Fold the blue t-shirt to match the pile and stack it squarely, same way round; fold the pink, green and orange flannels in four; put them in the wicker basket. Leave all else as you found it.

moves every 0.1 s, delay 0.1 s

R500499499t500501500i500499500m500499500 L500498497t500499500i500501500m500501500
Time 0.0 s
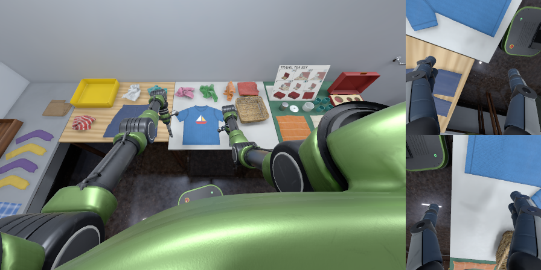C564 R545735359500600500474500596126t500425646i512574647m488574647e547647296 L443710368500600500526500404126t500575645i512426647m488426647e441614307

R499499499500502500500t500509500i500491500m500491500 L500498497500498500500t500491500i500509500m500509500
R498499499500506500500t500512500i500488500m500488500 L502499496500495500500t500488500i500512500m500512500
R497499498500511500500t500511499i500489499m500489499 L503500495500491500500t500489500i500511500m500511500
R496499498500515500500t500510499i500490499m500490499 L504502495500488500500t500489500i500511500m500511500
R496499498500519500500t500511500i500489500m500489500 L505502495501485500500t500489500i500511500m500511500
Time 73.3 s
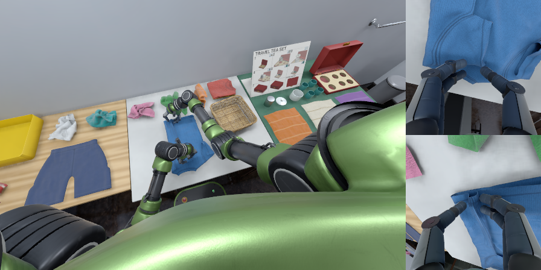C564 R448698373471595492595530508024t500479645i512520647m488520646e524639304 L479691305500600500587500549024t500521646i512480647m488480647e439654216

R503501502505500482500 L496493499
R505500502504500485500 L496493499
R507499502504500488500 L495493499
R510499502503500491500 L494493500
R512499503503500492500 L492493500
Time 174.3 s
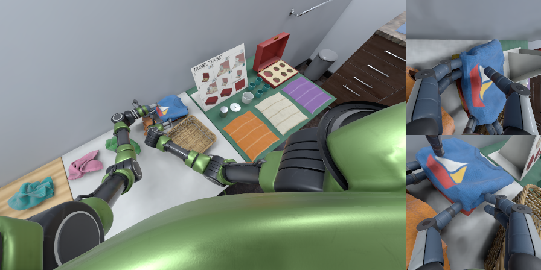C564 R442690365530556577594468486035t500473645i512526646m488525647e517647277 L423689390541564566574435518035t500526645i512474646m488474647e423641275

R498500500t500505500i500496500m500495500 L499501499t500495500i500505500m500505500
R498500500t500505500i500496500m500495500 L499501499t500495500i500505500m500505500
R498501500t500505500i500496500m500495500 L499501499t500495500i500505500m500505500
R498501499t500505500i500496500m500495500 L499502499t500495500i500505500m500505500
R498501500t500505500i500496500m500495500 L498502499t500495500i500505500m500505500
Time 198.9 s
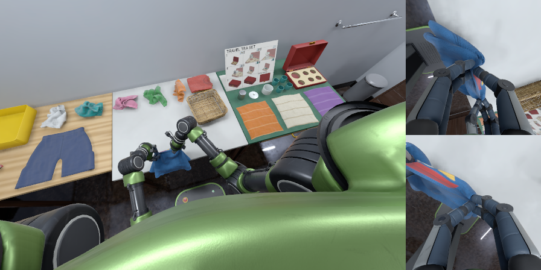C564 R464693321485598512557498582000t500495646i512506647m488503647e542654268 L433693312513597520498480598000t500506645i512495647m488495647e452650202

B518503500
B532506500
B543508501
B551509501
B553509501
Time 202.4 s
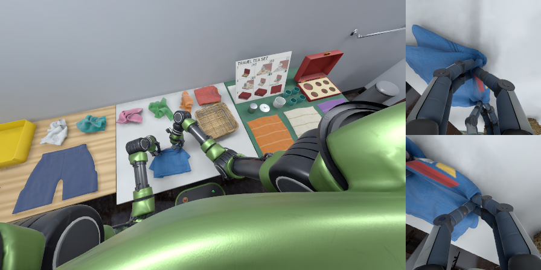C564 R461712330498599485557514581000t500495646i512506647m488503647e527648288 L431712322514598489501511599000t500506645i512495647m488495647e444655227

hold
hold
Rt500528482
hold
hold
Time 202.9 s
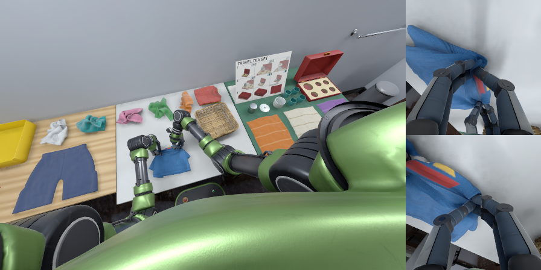C564 R461713331499598482557515580000t500495646i512506647m488503647e526647289 L430713323514598486501514599000t500506645i512495647m488495647e444655229

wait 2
Rt500524485i500481489m500480489 Lt500476485i500519489m500520488
R501499499t500508493i500495495m500496495 L500500499t500492494i500505496m500506495
Rt500488499i500511498m500514499 Lt500511499i500488499m500489498
Rt500481501i500515500 Lt500518501i500483500m500483500
Rt500479502i500518501m500520501 Lt500520502i500482501m500482501
R500497499t500483501i500510501m500512501 L501498498t500516501i500485501m500489501
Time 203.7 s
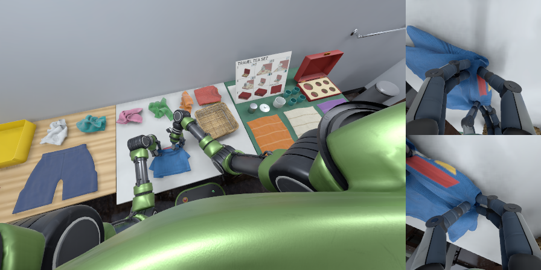C564 R462713331499598482557515580021t500479645i512519646m488517646e526647289 L430713323514598486501514599023t500521645i512481646m488481646e444655229

R500491499t500489500 L501491498t500505500i500490500m500496500
R501483498t500496500m500501500 L501483498t500499500i500493500
R501474497t500503500 L501474498i500500501
R502469497500501500500t500506500 L501469497500501500500t500498500i500504500
R502471495502505500500 L501471495502504501500i500506500
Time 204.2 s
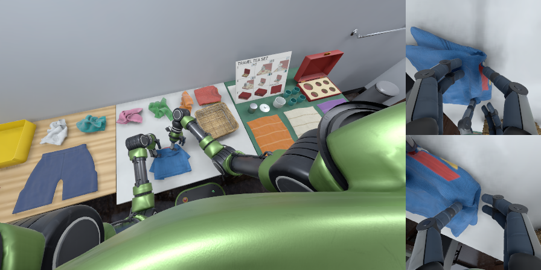C564 R462706330499598482558515580033t500473645i512523647m488523647e527648288 L431706322514598486501514599033t500525645i512473647m488477647e444655229

R504477492505510500500 L501476492505507503500t500499500
R506483488507514500500 L501482487507509504500
R509486484508516500500 L500486482508511505500
R511488480508518500500 L499488478508512505500
R513490477509518500500 L498490476508512506500
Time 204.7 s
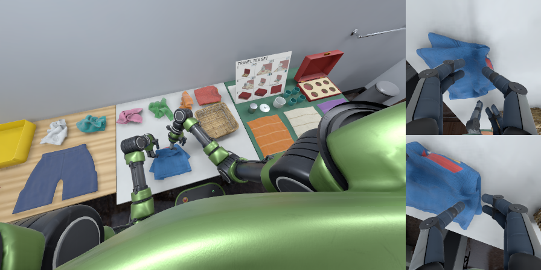C564 R464698326497600492572508569030t500476645i512523647m488523647e534652278 L430698317508600494513505599030t500524645i512477646m488477647e446655220

R514492475509519500500 L498491474508512506500
R515493474509518500500 L498493472508512506500
R515495474509518500500 L498495471509512505500
R514497474508518500500 L498497471508512505500
R514499474507519501500 L498499472507511504500
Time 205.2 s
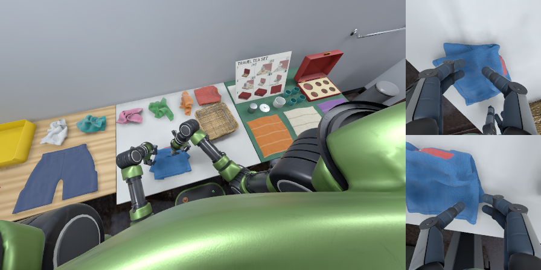C564 R470696316497600505588500548030t500476645i512523647m488523647e547655262 L429696306500600505530495595030t500524645i512477646m488477647e452651206

R513501475506519502500 L499501473505510504500
R513503475505520503500 L499503473504509503500
R513505474504520504500 L500506473503509502500
R513508473504519505500 L500506477503507502500
R513510474504518505500 L500505485502505501500
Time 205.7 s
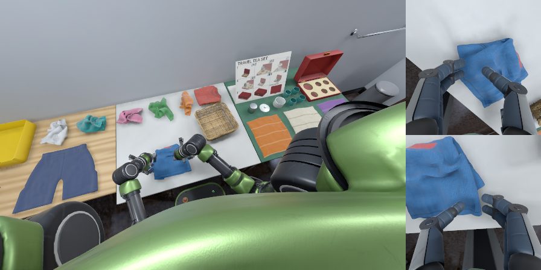C564 R475697306496599513598501521030t500476645i512523647m488523647e562654250 L428697296497599512543490590030t500524645i512477646m488477647e461647196

R510508481503513503500 L500502493
hold
hold
L500500500
hold
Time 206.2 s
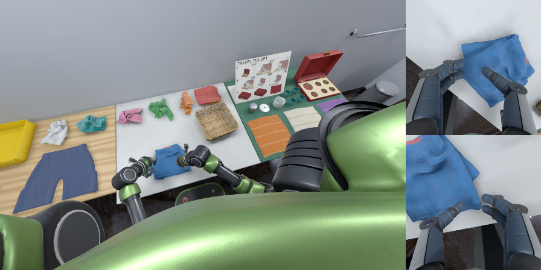C564 R477699301495599516599503510030t500476645i512523647m488523647e569652247 L428698294496599513545490589030t500524645i512477646m488477647e462646195

hold
hold
hold
R499500500
hold
hold
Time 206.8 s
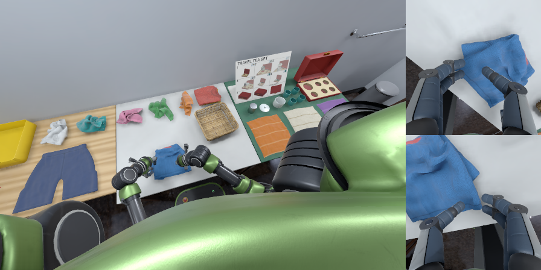C564 R477699301495599516599503510030t500476645i512523647m488523647e569652247 L428698294496599513545490589030t500524645i512477646m488477647e462646195

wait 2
R501500500 L501500500
R503500500 L502500500 B500502500
R505500501 L504500501 B500504500
R506499502 L506500502 B500506500
R508499502 L508500502 B499508500
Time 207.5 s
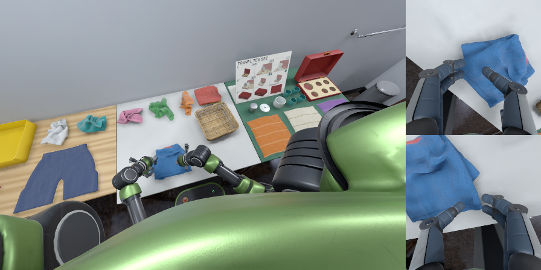C564 R478700302495599516599503510030t500476645i512523647m488523647e569652247 L429698294496599513545490589030t500524645i512477646m488477647e461646194

R510500503 L510500503 B499510500
R512500503 L512499503 B499511500
R514500504 L514499504 B499512500
R516500505 L516500505 B499514499
R518500506 L518500506 B499515499
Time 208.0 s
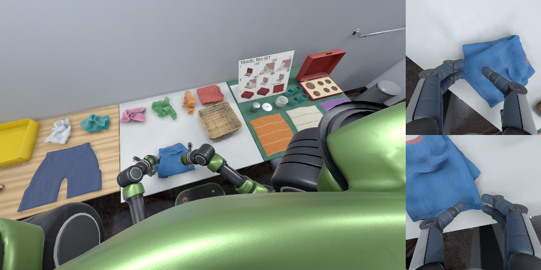C564 R483700303495599516599503510030t500476645i512523647m488523647e571651243 L434698296496599513545490589030t500524645i512477646m488477647e457646192

R518499506 L518500506 B499516500
R518500506 L519500506 B499516500
R519500506 L519500506 B499517500
R520500507 L520500506 B499517500
R520499507 L520499507 B499516500
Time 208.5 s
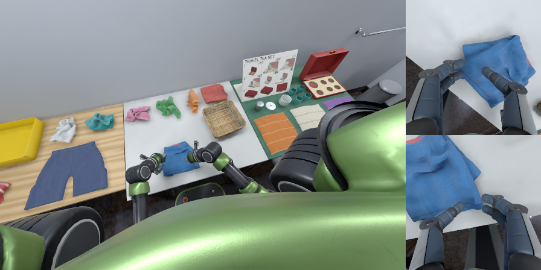C564 R491700306495599516599503510030t500476645i512523647m488523647e572650238 L442698299496599513545490589030t500524645i512477646m488477647e449646191

R519500506 L519499506 B499515499
R518500506 L518499506 B499515499
R517500506 L517500506 B499514500
R515500505 L516500505 B500513500
R514500504 L514500505 B500511500
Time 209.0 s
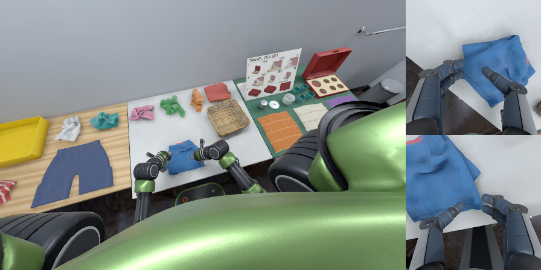C564 R499699309495599517599503510030t500476645i512523647m488523647e570649233 L450698301496599513545490589030t500524645i512477646m488477647e443647192

R513500504 L513500504 B500510500
R511500504 L510500503 B499508500
R509500503500499500500 L509499502 B499506500
L506499501 B499504500
R503499501 L504499501
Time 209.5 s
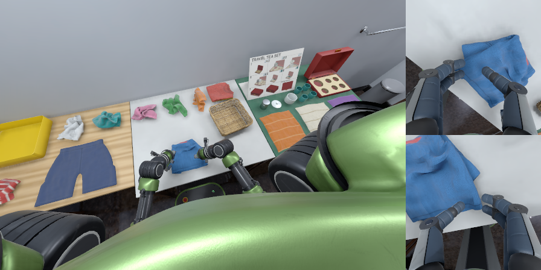C564 R503700310495599516599503511030t500476645i512523647m488523647e569648230 L454698303496599513545490589030t500524645i512477646m488477647e440648194

hold
hold
R501500500
hold
hold
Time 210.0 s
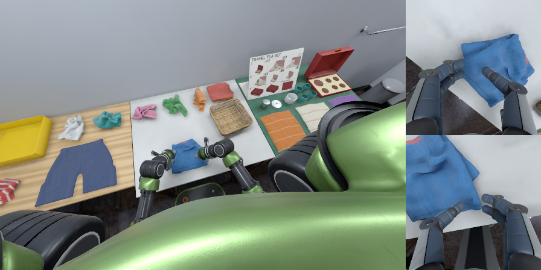C564 R503699310495599516599503511030t500476645i512523647m488523647e568648230 L454698303496599513545490589030t500524645i512477646m488477647e439648194

R501500498499501500500 L500501496500503500500
R501501497498503500500 L501502493499506500500
R502503495497505500500 L501504488498510500500
R503505494497507499500 L501507485497513501500
R504508492496508499500 L501510483497516501500
R504510492496509499500 L501513483496518501500
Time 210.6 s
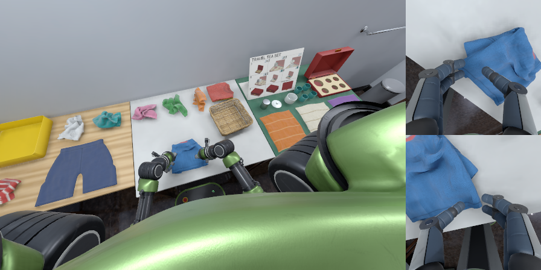C564 R504701309496599513600503505030t500476645i512523647m488523647e569648229 L454699299497599511555492583030t500524645i512477646m488477647e441647192

R504513493495509500500 L501516485496519500500
R503515494495509500500 L501517487496519500500
R502517495495509500500 L501519491497518500500
R501518496496508499500 L502520493497516501500
R501520496 L501521495
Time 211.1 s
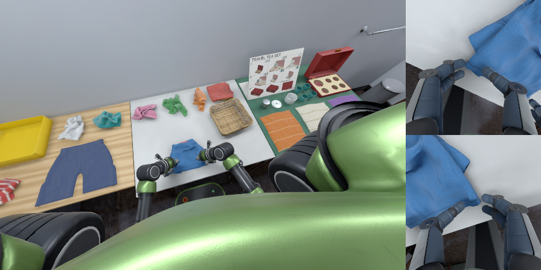C564 R505707306498600507600503491030t500476645i512523647m488523647e570647228 L455706293499600507575497566030t500524645i512477646m488477647e444647192

R501521497 L501522496
R501520497 L500520497
R501517498 L500517498
R500511499 L500510499
hold
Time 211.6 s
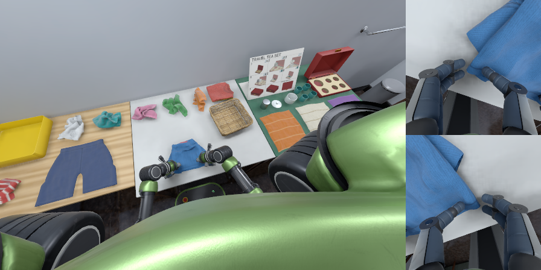C564 R505715305499600505599502488030t500476645i512523647m488523647e570647229 L455715292498600505579498561030t500524645i512477646m488477647e444647193

hold
L500502499
hold
L500502499499501500500
Lt500501501
hold
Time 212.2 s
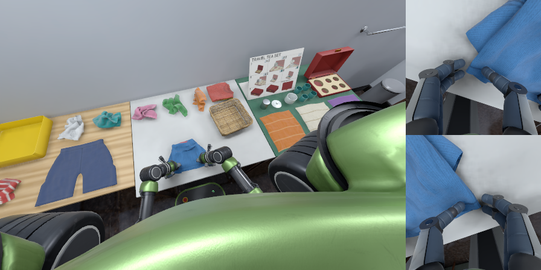C564 R505715305499600505599502488030t500476645i512523647m488523646e570647229 L455715292499600506580497560029t500523645i512477646m488477647e445647193

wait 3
Lt500502501
hold
hold
R499500500t500505500i500495500m500495500 L501502500t500496500i500505500m500505500
R498500500 L502502501t500495500
R496500500t500505500i500495500m500495500 L503502501t500495500i500505500m500505500
R496500501t500505500i500495500m500495500 L503502501t500496500i500505500m500505500
R496500501t500505500i500495500m500495500 L503502501t500496500i500505500m500505500
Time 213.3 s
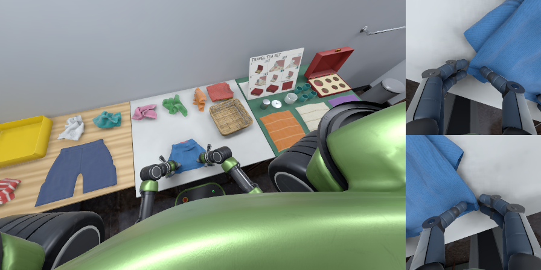C564 R504715305499600505599502488020t500481645i512518647m488518646e570648230 L456715293499600506580497560020t500519645i512482646m488482647e444648194

R496500500t500505500i500495500m500495500 L503502502t500496500i500505500m500505500
R496500500t500505500i500495500m500495500 L503502502t500496500i500505500m500505500
R496500500t500505500i500495500m500495500 Lt500496501i500505500m500505500
R497500500t500505500i500495500m500495500 L502502500t500497501i500505500m500505500
Rt500505500i500495500m500495500 Lt500496501i500505500m500505500
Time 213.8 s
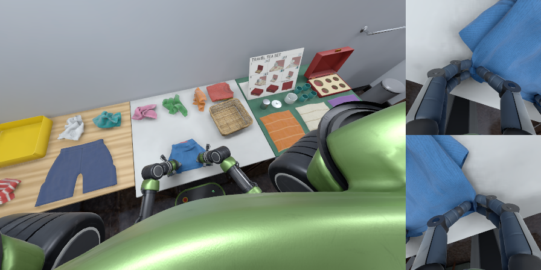C564 R503715305499600505599502488005t500488645i512511647m488511647e571648231 L457715294499600505580498560007t500513645i512489647m488489647e443648195

Rt500505500i500495500m500495500 L500502499t500496500i500505500m500505500
Rt500505500i500495500m500495500 Lt500495500i500506500m500506500
Rt500506500i500494500m500494500 Lt500495500i500506500m500506500
R500500500t500502499i500493499m500493499 Lt500500499i500507499m500507499
R501497501t500507496i500493497m500494497 L499498500500500501500t500493497i500506497m500507497
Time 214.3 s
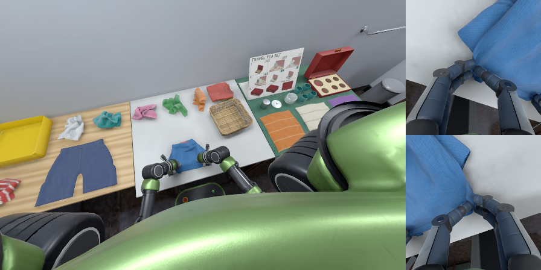C564 R503715305499600505599502488000t500492647i512507648m488507648e571648231 L457715294499600505580498560000t500509646i512495648m488494648e443648195

R501492502501500500500t500519491i500485493m500486493 L498493500501500501500t500482491i500514493m500515492
R501484503502500501500t500529483i500479488m500479488 L497485502502500501500t500473485i500520488m500521488
R501477504504500501500t500531481i500476486m500477487 L496478503503499501500t500472483i500522487m500522487
R501473505504500501500 L496473504504499501500
R501471507504500501500 L496471506504500501500i500521488
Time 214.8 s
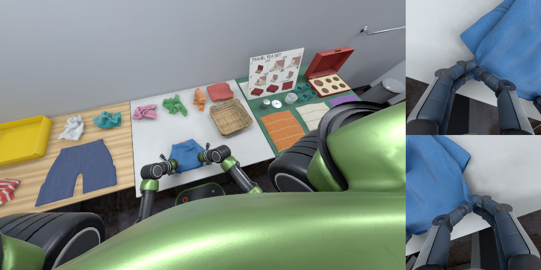C564 R503710306498600508599503489000t500493646i512505647m488505647e571647229 L456710294498600508580497560000t500507644i512497646m488497646e443647193

R499471509504500501500 L496471509504500501500
R498472511504500501500 L496471511504500501500
R497474513504500501500 L496473513504500501500
R497476514504500501500 L496476513504500502500
R497480512503500501500 L496480512
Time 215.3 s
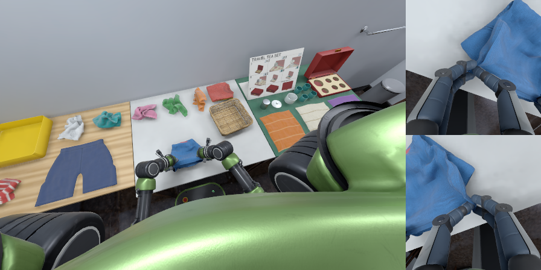C564 R502698311496599514599505489000t500494646i512505647m488505647e570648230 L455698299497599514580494560000t500506644i512498646m488497646e444648195

R497484510503500501500 L497485509503500501500
R498490506 L498490506
hold
hold
hold
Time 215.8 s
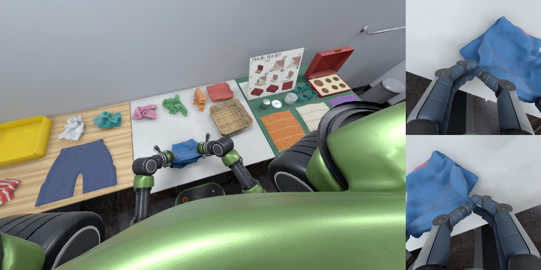C564 R502693314496598517599506489000t500494646i512505647m488505647e569649231 L454693302496598517580493560000t500506644i512498646m488497646e444649196

hold
hold
hold
L500501500
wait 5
R499495504500502500500 L498495504500498500500
R498490508499504500500 L497489508499496499500
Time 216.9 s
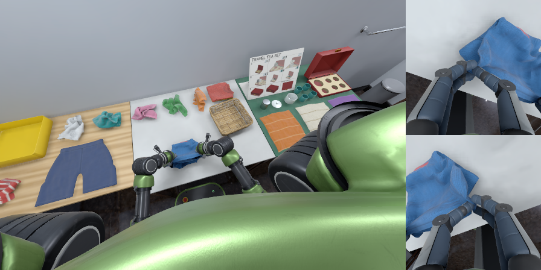C564 R502693314496598517599506489000t500494646i512505647m488505647e569649231 L454693302495598517580493560000t500506644i512498646m488497646e444649197

R496483515499507501500 L496483515499493499500
R494479520498510501500 L495479519499491498500
R493477525498511501500 L493477524499489498500
R492476529498512501500 L492476527499488498500
R492478531498513501500 L492478530498487498500
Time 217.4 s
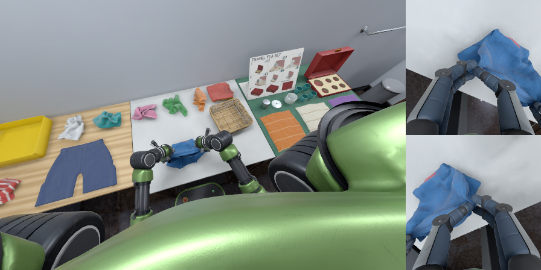C564 R499686321496599515597507477000t500494646i512505647m488505647e563652239 L451686309496599515572493569000t500506644i512498646m488497646e444652206

R491481532497513501500 L491481532498487498500
R491484533497513501500 L491484533498487498500
R490486535497513501500 L490485534498487498500
R490487536497513500500 L489486536497488498500
R490489537496512500500 L489489537497488498500
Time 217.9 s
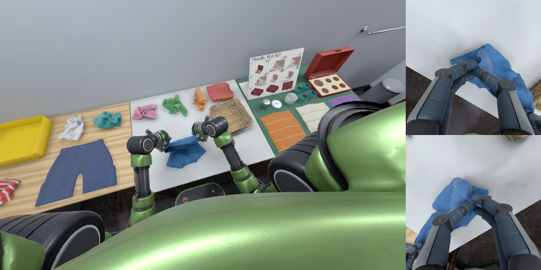C564 R496678335497599511591507459000t500494646i512505647m488505647e553655254 L448678323497599511558493581000t500506644i512498646m488497646e444655224

R490491538496512500500 L489492538497488498500
R491494538496512500500 L489495537497488498500
R490498538496511500500 L489498537496489498500
R490502537496510499500 L489501537496490498500
R490505538496510499500 L489505538495490499500
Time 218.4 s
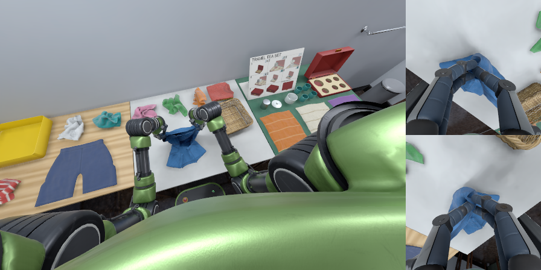C564 R492676351499600505583504444000t500494646i512505647m488504647e544654270 L443676339498600505543496590000t500506644i512498646m488497646e442654242

R490508538495509499500 L489508538495491499500
R491510537495509499500 L490510537495491499500
R491511535495509499500 L490511535496491498500
R491514533496508498500 L491514533496492499500
R492517531496507498500 L491517530495493499500
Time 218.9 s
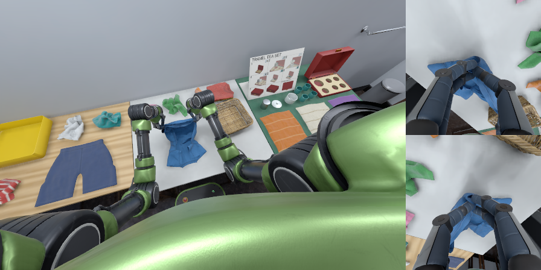C564 R488680367501600497575497433000t500494646i512505647m488504647e537651284 L439680354501600497531503595000t500506644i512498646m488497646e441651258

R493522529495506498500 L491522529495494499500
R493525528495506498500 L491525527495494499500
R493529526495506498500 L492529526495494499500
R493530525496506498500 L492530525495494499500
R494531523496505498500 L493531523495495499500
